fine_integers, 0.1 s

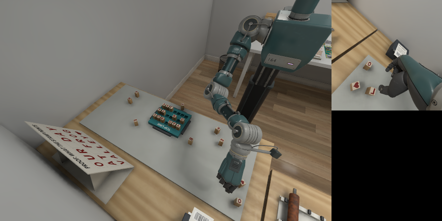R 661 -2 923, -1 0 -100, 100 7 -1, 28, tips 15 17 125, 15 77 126, 7 43 74, -10 40 66, -21 39 60. Base. Camera 946 -90 1572, -56 -38 -74, -52 85 -4
66056,-161,92274,-21381,-22915,61,2770,1507,1739,12461,1512,7670,12594,659,4350,7371,-988,4043,6615,-2140,3872,5971,0,0,0

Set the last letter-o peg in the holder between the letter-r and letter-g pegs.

68368,4768,91197,-21284,-23067,-91,2812,1514,1765,12465,1515,7674,12592,661,4350,7381,-996,4104,6543,-2117,3869,5978,-5,-18,1
